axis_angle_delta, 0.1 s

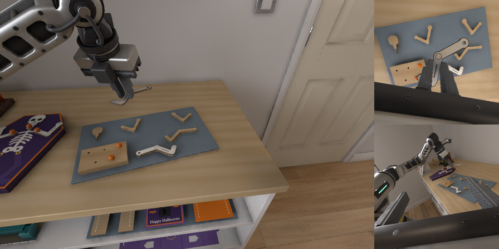R 385 -233 313, 3 100 -7, 99 -4 -11, 110. L 480 253 186, 34 3 -94, 9 -100 0, 14. Camera 124 19 406, 76 17 -63, 21 -98 0

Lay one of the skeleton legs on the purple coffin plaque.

right position: 0.0 0.0 0.0; rotation: -0.32 -0.23 -0.92 0.1
left position: -2.7 4.7 -1.3; rotation: 0.06 0.06 1.00 4.7; gripper: 0.0
